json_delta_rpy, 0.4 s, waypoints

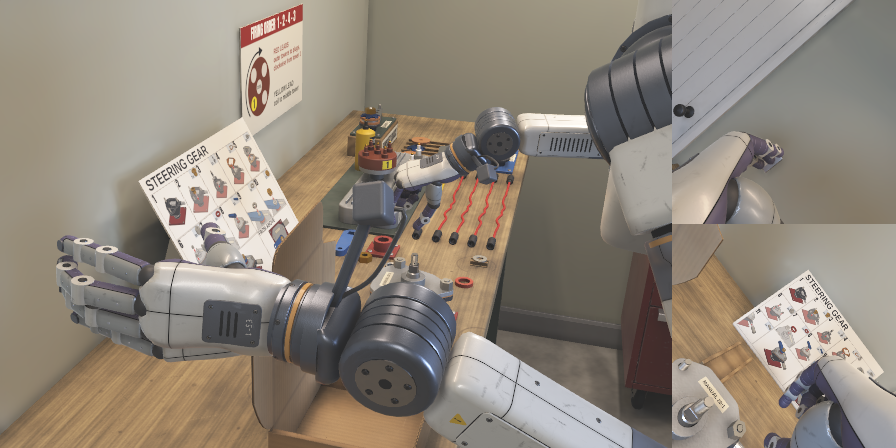R 529 -299 178, 26 -6 -97, 85 48 20, 17, tips 15 25 124, 15 69 126, 6 43 74, -10 40 64, -22 40 59. L 399 467 458, 91 -40 3, -40 -91 -9, 96, tips 15 12 123, 21 -106 124, 4 -106 125, -13 -107 122, -28 -104 102. Base. Camera -19 886 725, 46 -79 -39, -86 -51 2

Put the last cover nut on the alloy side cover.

{"right": {"position": {"x": -5.5, "y": -35.7, "z": -4.1}, "rotation": {"roll": 1.2, "pitch": -13.2, "yaw": -8.5}, "grip": 0.18, "thumb": {"thumb_x": -0.7, "thumb_y": -0.2, "thumb_z": 0.5}, "index": {"index_x": -0.2, "index_y": -0.2, "index_z": 0.0}, "middle": {"middle_x": -0.1, "middle_y": 0.0, "middle_z": -0.2}, "ring": {"ring_x": 0.0, "ring_y": 0.0, "ring_z": 1.4}, "little": {"little_x": 0.2, "little_y": 0.0, "little_z": 0.1}}, "left": {"position": {"x": 0.2, "y": 0.0, "z": 0.0}}, "base": {"forward": -0.3, "left": 0.0, "turn_left": 0.0}}
